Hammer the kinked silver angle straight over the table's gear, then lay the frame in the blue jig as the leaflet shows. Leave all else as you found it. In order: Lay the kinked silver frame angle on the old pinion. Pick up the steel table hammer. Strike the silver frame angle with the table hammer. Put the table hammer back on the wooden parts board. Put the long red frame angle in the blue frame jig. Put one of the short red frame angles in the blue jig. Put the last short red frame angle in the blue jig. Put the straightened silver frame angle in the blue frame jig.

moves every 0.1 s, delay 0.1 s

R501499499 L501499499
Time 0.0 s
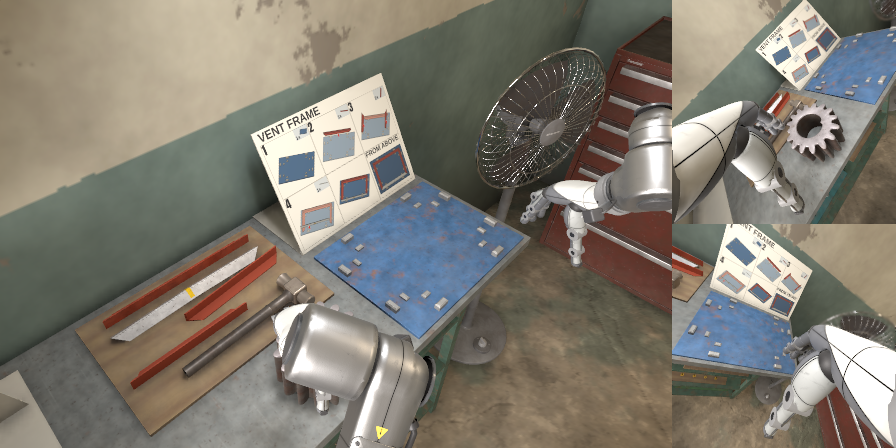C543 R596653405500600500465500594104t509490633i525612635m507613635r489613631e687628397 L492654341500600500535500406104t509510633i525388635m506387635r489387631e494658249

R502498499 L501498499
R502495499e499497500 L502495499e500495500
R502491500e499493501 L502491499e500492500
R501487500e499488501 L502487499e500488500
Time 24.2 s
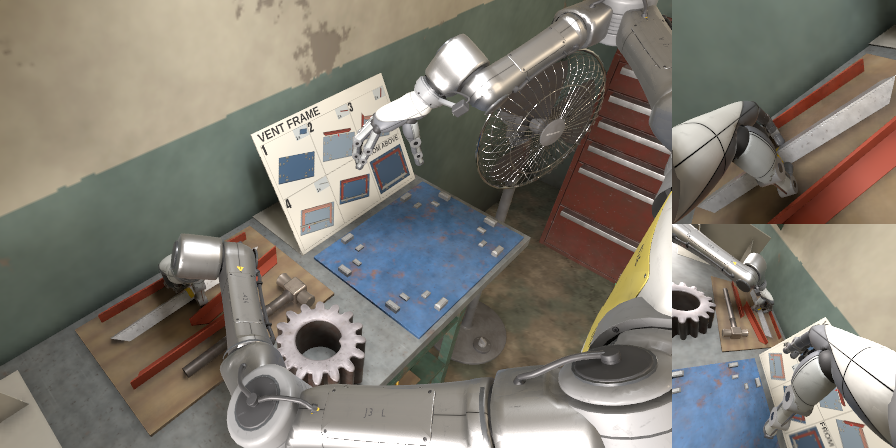C543 R528646453500600500400500501104t509490633i525612635m506613635r489613631e636581483 L423706417500600500570500429017t516473621i518427623m507453579r489456570e483649320

Lt500495500
Lt500496500m500500499
L500500499t500496499
L500497498502500498500
L500494498504500496500
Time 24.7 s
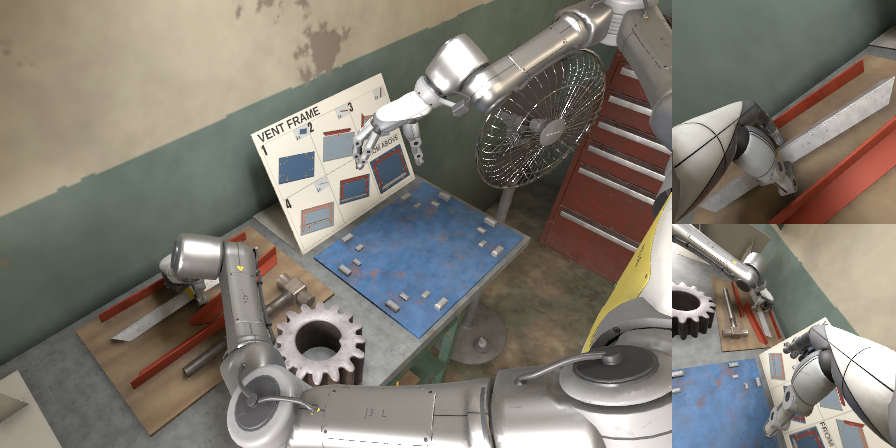C543 R528646453500600500400500501104t509490633i525612635m506613635r489613631e636581483 L423706417500600500570500429015t516472622i518428622m507453577r489456568e483649320

L499491498505500495500t500495499i500503500
L500488498505500495500t500494499i501505499r500499499
L501486498505500496500t500493498i501507498m500500499
L501484497505500496500t500493498i501508497
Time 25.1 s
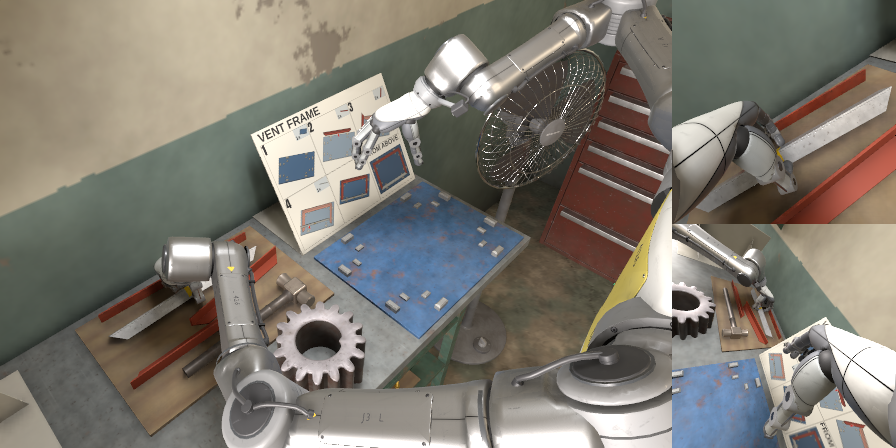C543 R527646453500600500400500501104t509490633i525612635m506613635r489613631e636581483 L423703417507600506570500429014t516471622i518428624m507453577r489456568e482648318

L502481496504500496500t500492498i501509497m500500499r500500499
L503476496503500496500t500491498i501510497m500500499e493489494
L505471495502500497500t501490497i502510496r500500499
L506466493502500498500t501488496i502511495m500500499
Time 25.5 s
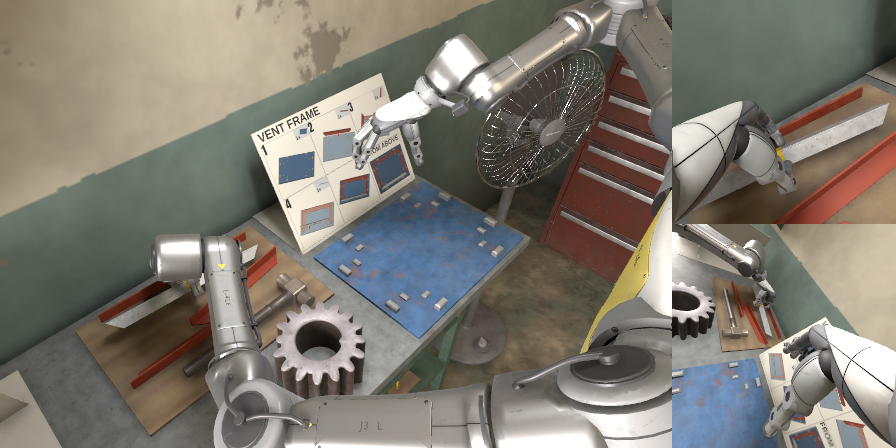C543 R528646453500600500400500501104t509490633i525612635m506613635r489613631e636581483 L424697416512599512570500429014t516471622i518429624m507453575r489456567e480646314

L507464492t501487496i502512495m500500499r500500499
L506465492501501499500t501486496i502513495
L504476495501501499500t501486495m500500499r500500499
Lt501485495i503515494
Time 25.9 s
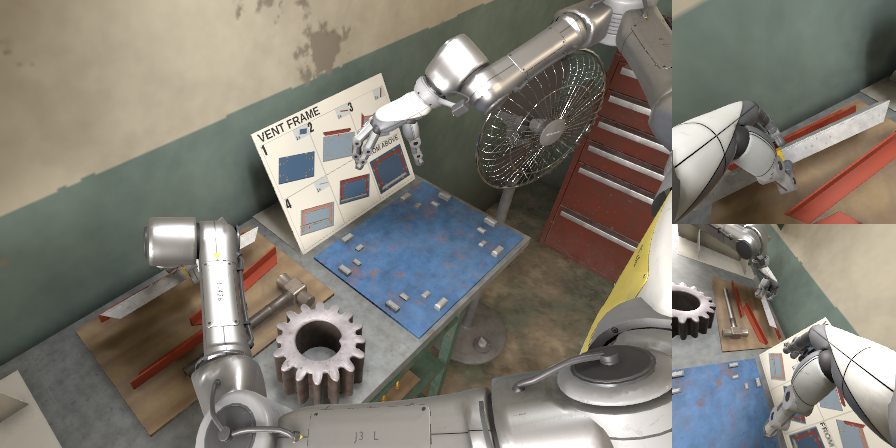C543 R528646453500600500400500501104t509490633i525612635m506613635r489613631e636581483 L426683413514598514570500429013t516470623i518429624m507453574r489456566e477642308

Lt501485495i503516493m500500499r500500499
Lt501484495
L504497497t501483494i503517492m500500499
L520493489501499499500t501482494i503518492r500499499
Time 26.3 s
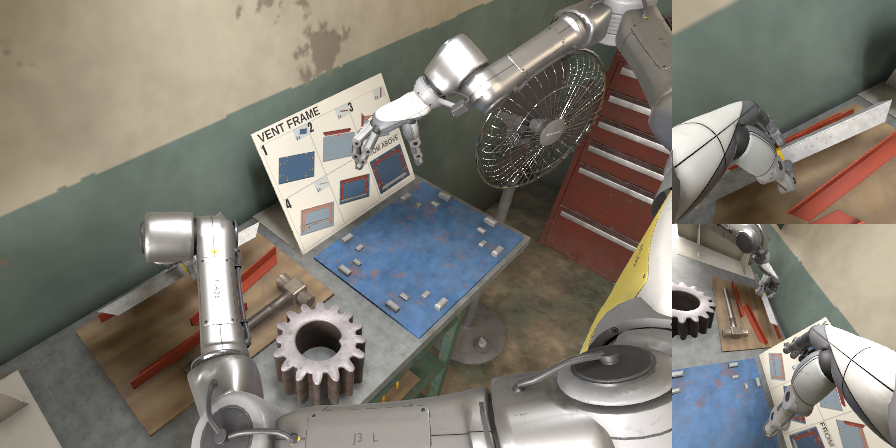C543 R528646453500600500400500501104t509490633i525612635m506613635r489613631e636581483 L427681413515598514570500429013t516470623i518429624m507453573r489456565e476641308

L537490480501498499500t501482493i503518491
L546488475502498499500t501481493i503519491m500499499
L547489475502498498500t501480492i503520490r500500499e504509467
L546490475501498498500t502479492m500500499
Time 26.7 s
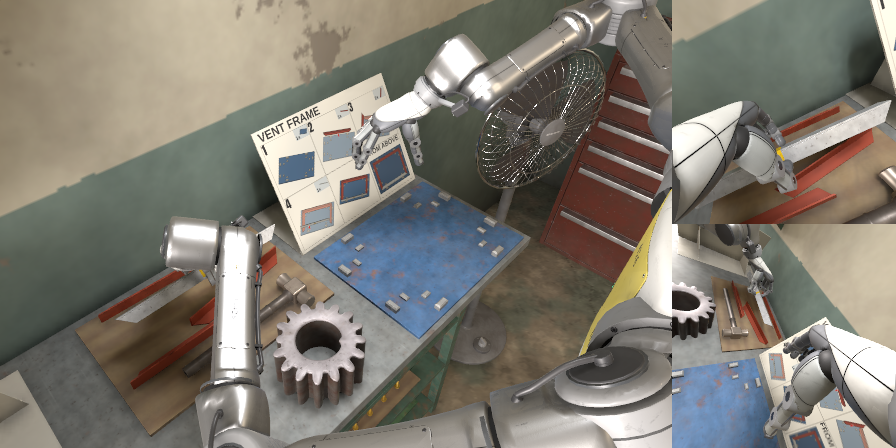C543 R528646453500600500400500501104t509490633i525612635m506613635r489613631e636581483 L441678405515597517572501431013t516470623i518429624m507452572r489455564e478646293

L546493475500499498500t501479492i504521489m500500499
L546495474500499498500t501478492i504522489r500500499
L546497473t502477491m500500499
L546499472500500499500t502476491i505523488
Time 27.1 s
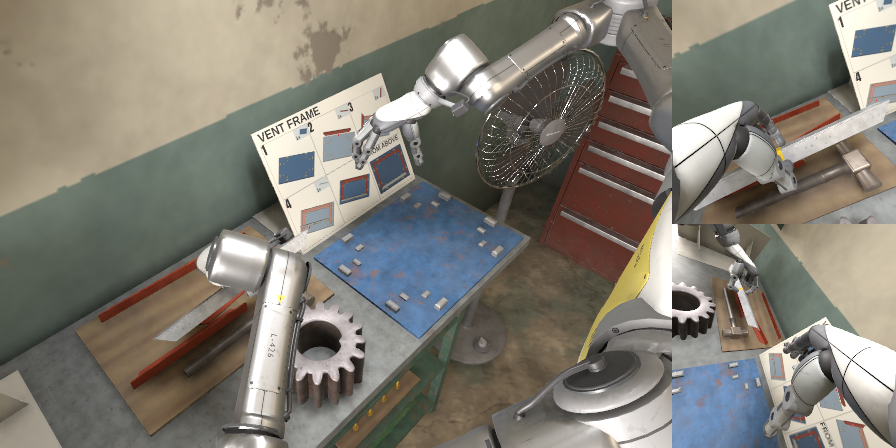C543 R528646453500600500400500501104t509490633i525612635m506613635r489613631e636581483 L458675396516597519574501432013t516470623i518429624m507452571r489455563e481649283

L545501471500500499500t502476490i505524487m500500499
L545504471t502476490r500499499
L544505471t502475489i498525486
L544506471t502474489i502525486m500500499e514509476
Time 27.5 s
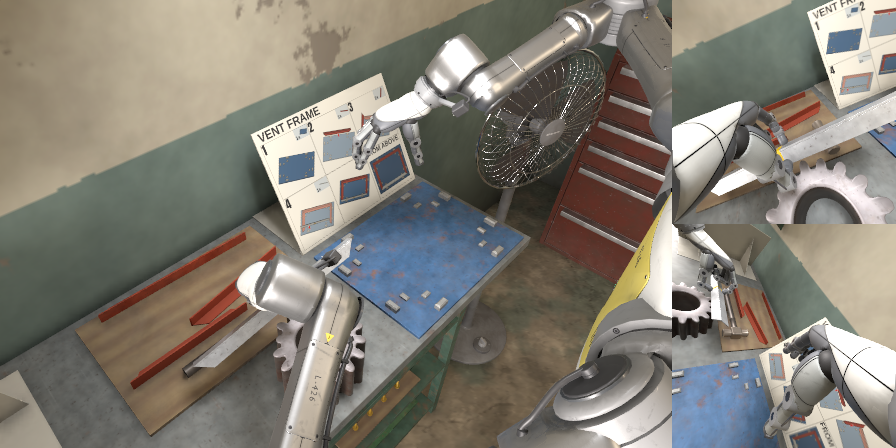C543 R528646453500600500400500501104t509490633i525612635m506613635r489613631e636581483 L477676385516597520574501433013t516469623i520429625m507452570r489454562e486655272

L542505473t503473488i503526485e513507478
L528503482t503473488i501526485r500500499
Lt503472487m500499499
L502499499t504471487i506527485
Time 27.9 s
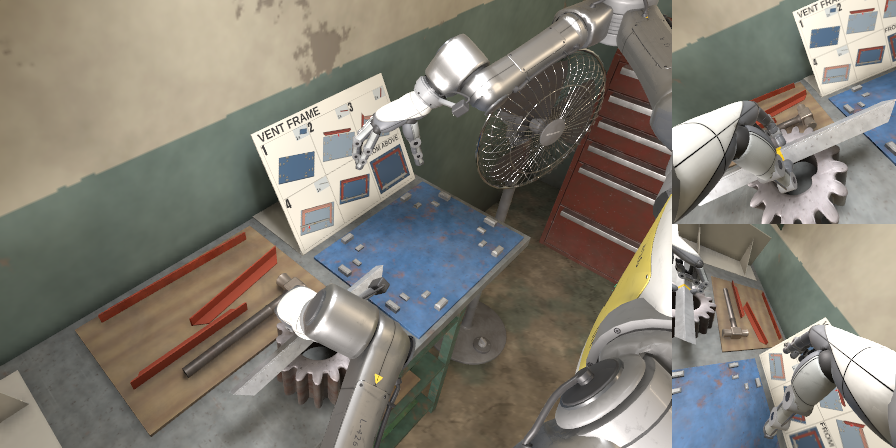C543 R528646452500600500400500501104t509490633i525612635m506613635r489613631e636581484 L493679374516597520574501433013t516470623i518429624m507452569r489454561e492658263

Lt504471487
Lt504471487i506527484
L501502498499501500500t504471487
L501506498499501501500t504471487
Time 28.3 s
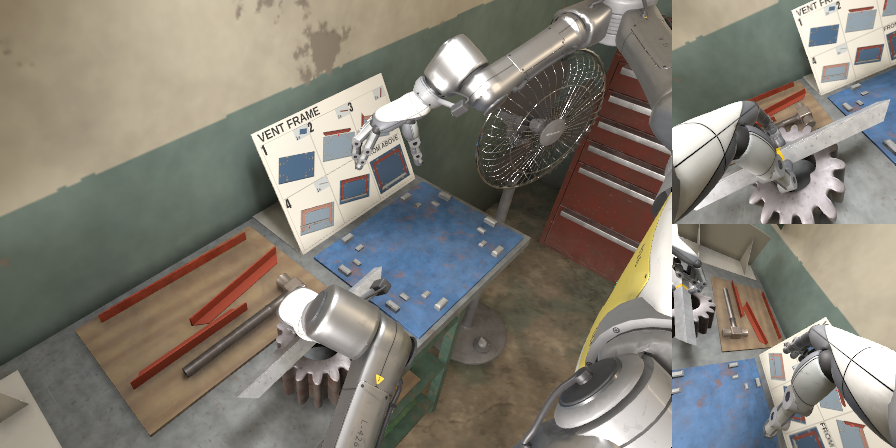C543 R527646453500600500400500501104t509490633i525612635m506613635r489613631e636581484 L492679375517597519574500433013t516469623i518429624m507451568r489454561e492658263

L501509499t504471487m500500499
L501509499t504471487
L501509499t504471487
L501508499t504471487
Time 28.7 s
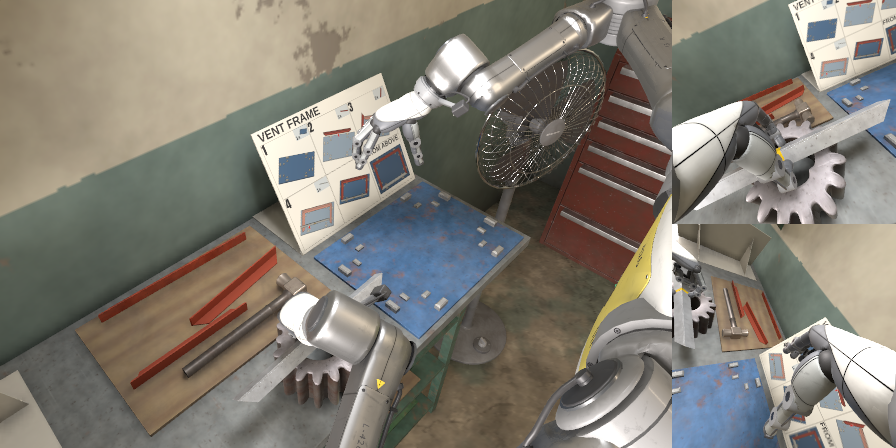C543 R528646453500600500400500501104t509490633i525612635m506613635r489613631e636581484 L492683374516597518573500432013t516469623i518429624m507451568r489454561e493659262

L501504499t504471487
Lt503471487
Lt503471487
Lt503471487
L501499500t502477491i504521489
Lt500492498i501508497
Lt500501500i500499500
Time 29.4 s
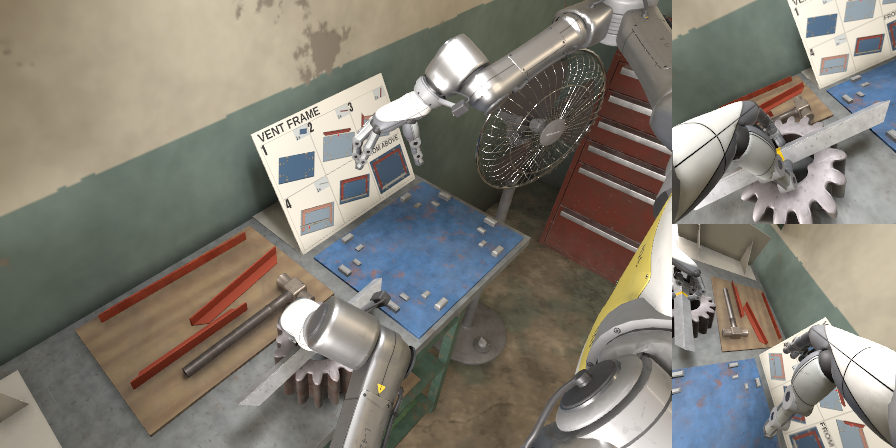C543 R528646453500600500400500501104t509490633i525612635m506613635r489613631e636581484 L492685374516597518573500432013t516470623i518429624m507451567r489454561e495661262

hold
Lt500501500i500499500
Lt500501500i500499500
L501499499t499503500i499496500
Lt499506500i499493500m500501504r500501503
Lt499508499i499491499m500502507r500501506
L501495499t499507499i499493499m500502508r500501506
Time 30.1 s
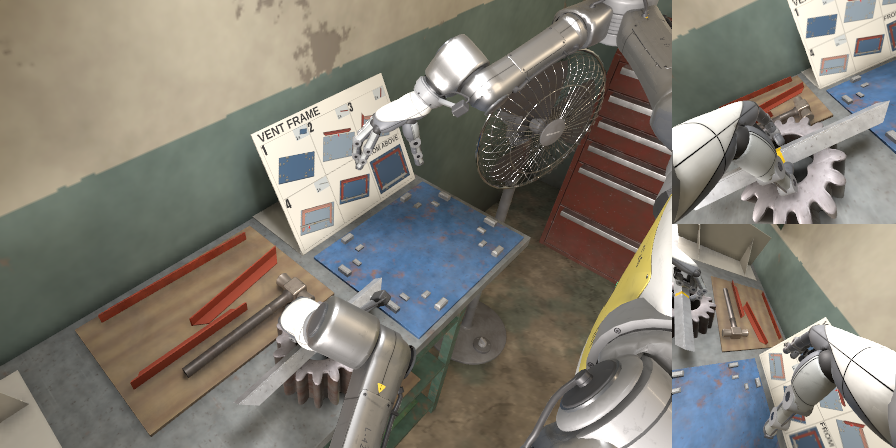C543 R528646453500600500400500501104t509490633i525612635m506613635r489613631e636581484 L493685374516597518573500432020t516474623i517424624m507452568r489454561e494661262

L501490499m500500507r500501506
L500483499i500499500m500500505r500501505
L500477500m500500503r500501503
L500471500m500500502
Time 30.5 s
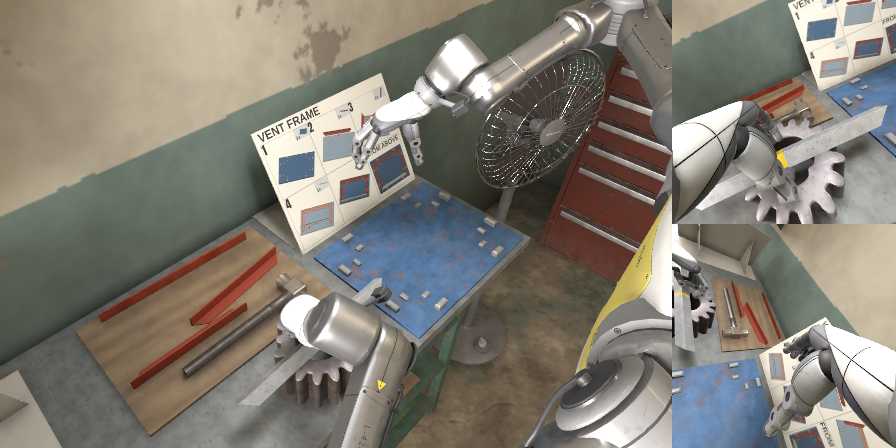C543 R528646453500600500400500501104t509490633i525612635m506613635r489613631e636581484 L493681374516597518573500432029t515480622i516417623m507453578r489456570e493659263

L501469500
L501478499r500500501
L501491499
hold
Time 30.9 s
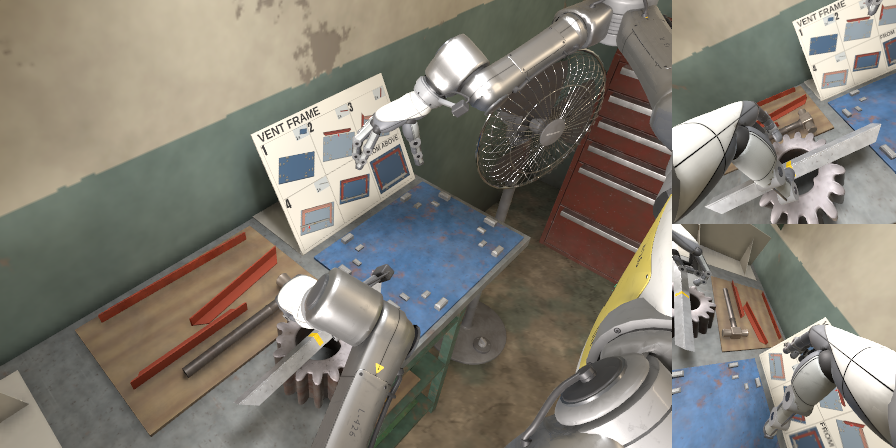C543 R528646453500600500400500501104t509490633i525612635m506613635r489613631e636581484 L493671374516597518573500432029t515481622i516418623m507453580r489456571e488654265

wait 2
Lt499502503i499497504
Lt498510509i499487510
Lt496521511i500477510
Lt496523507i501478505
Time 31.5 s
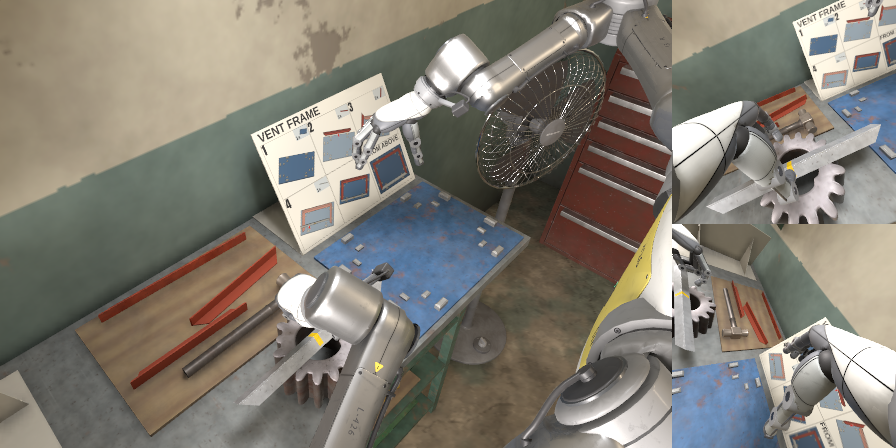C543 R528646453500600500400500501104t509490633i525612635m506613635r489613631e636581484 L492670374516597518573500432036t514484626i515411629m507453580r489456572e488654265

Lt497518502i501489502
Li501494500
hold
hold
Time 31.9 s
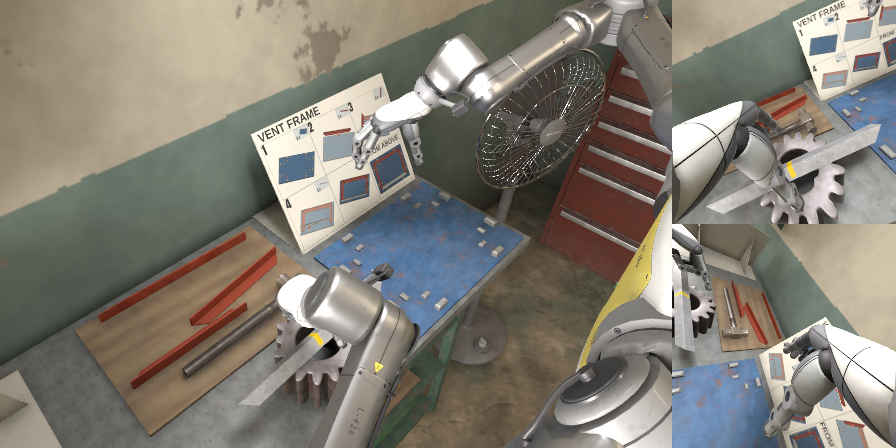C543 R528646453500600500400500501104t509490633i525612635m506613635r489613631e636581484 L492670374516597518573500432072t509509633i516388634m507453580r489456572e488654265

Lt500501500
Ri499500500m500493500r500498500
Ri496500500m499472494r499479500
Ri493500500m499447474r499445485
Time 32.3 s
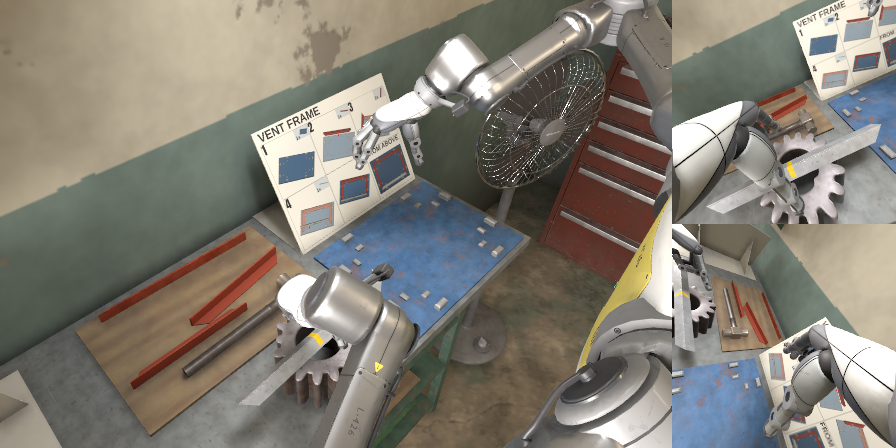C543 R528646453500600500400500501104t509490633i524612635m506607635r489611631e636581484 L492670374516597518573500432073t509510633i517390635m507453580r489456572e488654265

Ri493500500m500447452r500438458
Rm501469459r501459445
Rm501490478r502487460
Rm501498492
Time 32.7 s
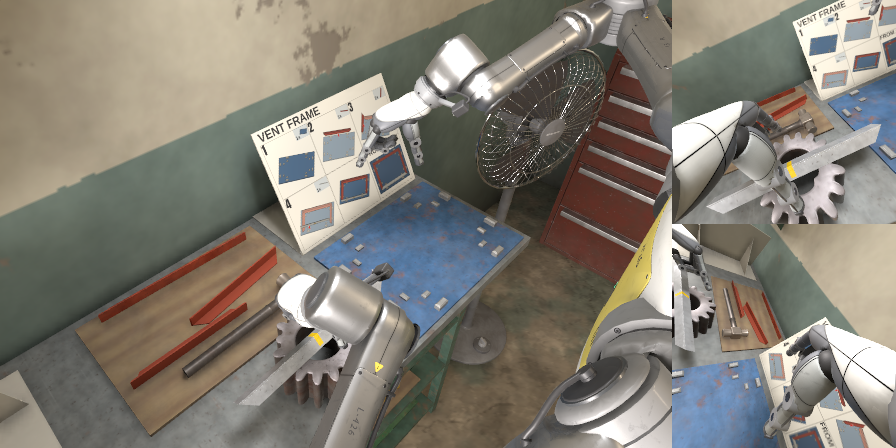C543 R528646453500600500400500501074t509490633i516612634m506548586r489543577e636581484 L492670374516597518573500432073t509510633i517390635m507453580r489456572e488654265

Rm500499494r500500494
Rr500500498
R495503495500497500500t501504501i500493502m500500498 L494498501498500502500t500498501i499502501
R476514483500487500500t501508501i500489502 L471495505492502507500t501494501i500506501
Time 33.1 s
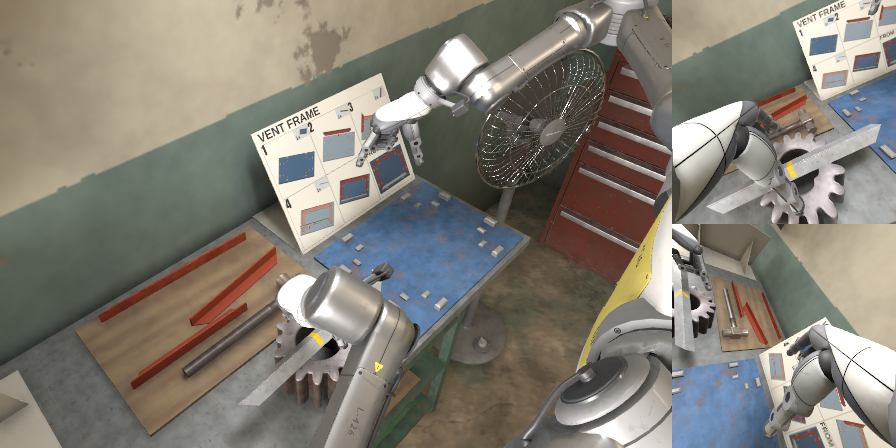C543 R528646453500600500400500501073t509490633i516612634m506547580r489543572e636581484 L492670374516597518573500432073t509510633i517390635m507453580r489456572e488654265

R457525472500477500500t502510501i500487501 L449495509488503511500t501492500i499509500
R447530468500473500500t502510500i500489500 L438499509491503508500t502491500i500509500
R446530466500473500500t502509499i500491499 L438506507497502503500t502490500i500509500
R449528465500473501500t502509500i500491500e432514483 L439511503504501497500t502490500i500510500e497491493
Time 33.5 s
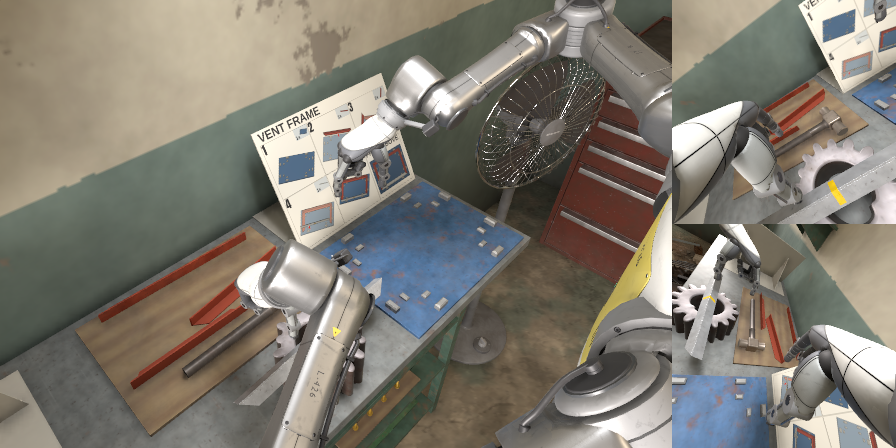C543 R510657442501600500405501469052t511503634i516596636m507547580r489543572e617587483 L471670377506600504571499429056t510500634i516401636m507453580r489456572e481645271

R450527465500474501500t502509500i500490500 L441515501509500493500t502490500i500511500
R449528467500477501500t502510500i500495500 L445518501510500492500t502490500i500510500
R449532471500482501500t502509500i500495500 L455522502509500493500t502489500i500510500
R452534476500487501500t500504500i500493499r500500499 L473526502506499496500t502490501i500510500
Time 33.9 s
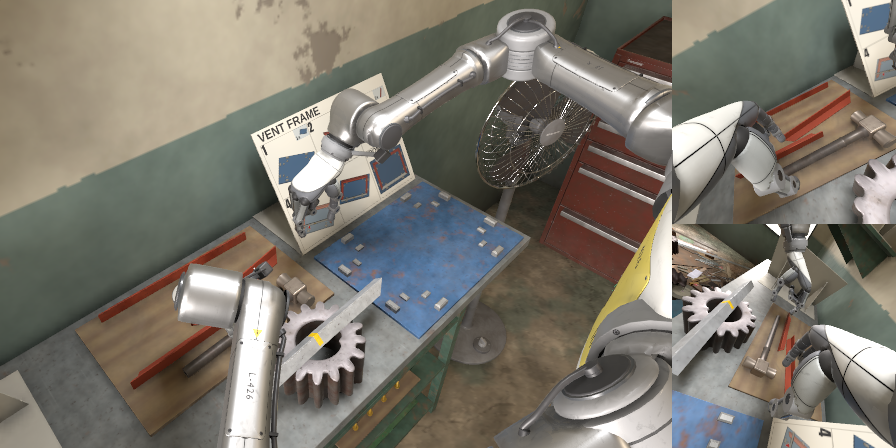C543 R485671426501600500423501436034t513516634i516585636m507547580r489543572e584598471 L445679379518597515570498428034t513485634i516416636m507453580r489456572e481643269

R460534481500492501500t500497500i500499500r500500499 L490525501t501491500i500506499
R477532488501496502500t500499500i499500500r499500500e473528476 L500514500t501493500i500506500
R492528495501498502500t500499500i500500501r500500501e487520486 L503503499501500501500t500499499i501507499r500500499
R500516500t501514498i502485497m500500498r500500499 Lt500502500i500499500
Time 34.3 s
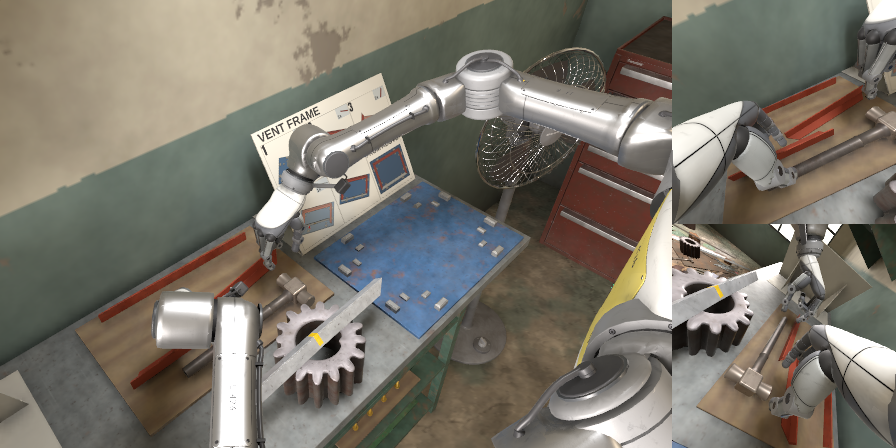C543 R473684421501600500429501430033t513516634i516583635m507547580r489543571e572608461 L442685379519597517570499429021t514476634i516424635m507453580r489456572e482647269

Rt500502500i500500499m500500501r501500500 Lt500499500i499500500
Rt500501500i499504500m500500501 Lt500497500i500503500
Rt499496501m500500501r500500501 Lt501482496i502519495m500500498r500500498
Ri500503501 Lt500499500i500501500m500500501r500500501
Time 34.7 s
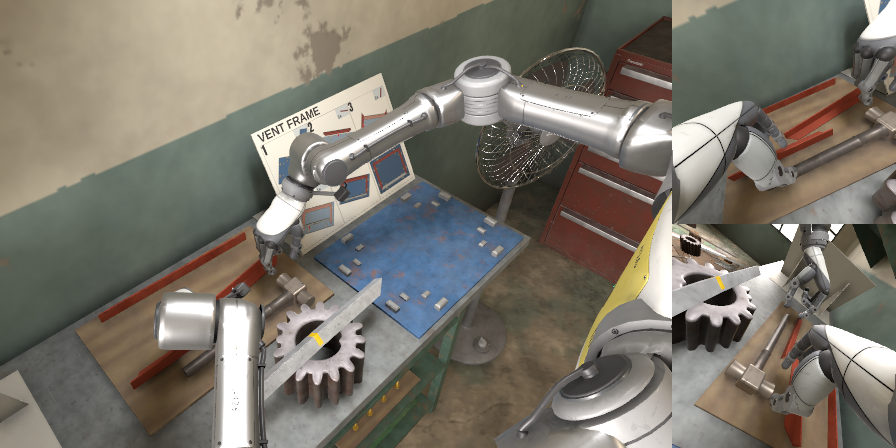C543 R473686421500600500429500429028t514520634i516582635m507547581r490543571e571610460 L442685379519597518570500429012t515471633i517432634m507453579r489456570e483647269

Lt499502501i499494501m500500501
R503498501 L502499501
L503499501
hold
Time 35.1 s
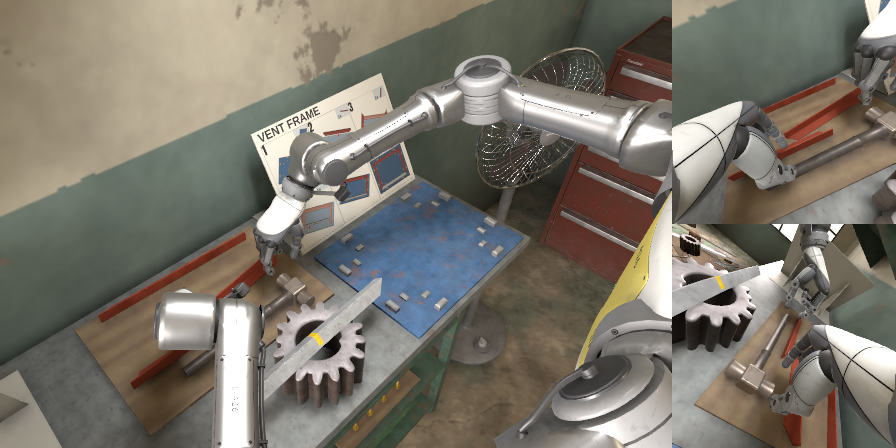C543 R473686421500600500429500429030t513519634i516583636m507547580r489543572e571610460 L442685379519597518570500429017t515473634i516426635m507453580r489456572e483647269

R502499500
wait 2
R502510499 L501509500
R501525498500501500500 L500524499
R501529498 L500529499
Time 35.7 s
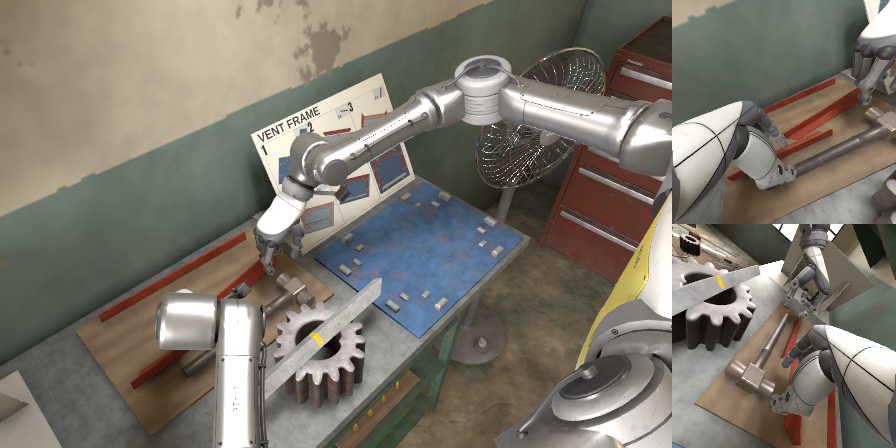C543 R473688421500600500429500429030t513519634i516583636m507547580r489543572e571611460 L442687379518597518570500429017t515473634i516426635m507453580r489456572e483648269

R501523499 L501523499
R502517500 L502517500501500501500
R503515499 L503515499
R502510499 L502510500
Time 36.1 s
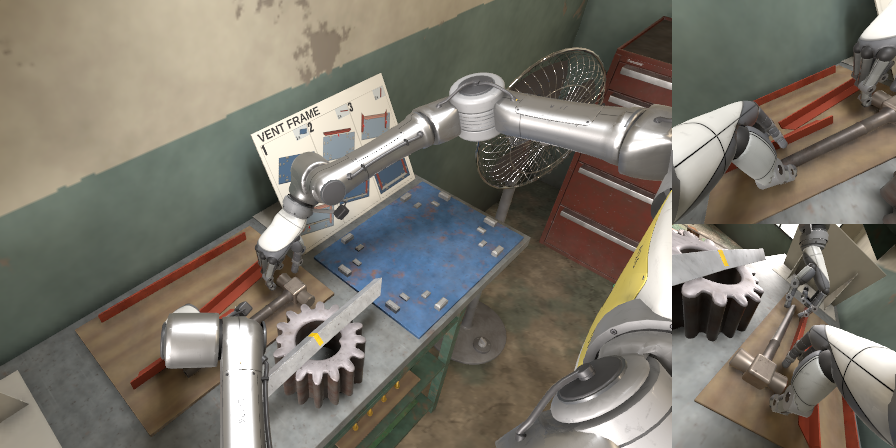C543 R473698421501600500429500430030t513519634i516583636m507547580r489543572e570618458 L442697379518597518570500429017t515473634i516426635m507453580r489456572e486653270

L501503500
hold
hold
Rt501502500i500499500
